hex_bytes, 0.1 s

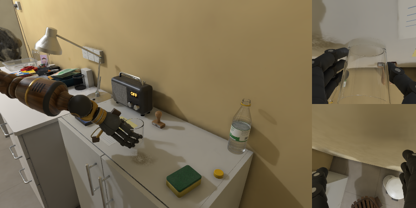R -21 110 -127, 53 83 -19, -45 9 -89, 126, tips 0 -75 145, 23 74 147, 0 74 147, -23 74 147. L -93 460 649, 70 67 23, -32 0 95, 67, tips 0 46 145, 23 -35 147, 0 -38 147, -23 -36 147. Camera 503, 0 45 89, 100 0 0

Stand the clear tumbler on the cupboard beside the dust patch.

8008008008008008000008008008008008008008008008008008008007D97FC7E5800800800960800800800800800800800800800800800800
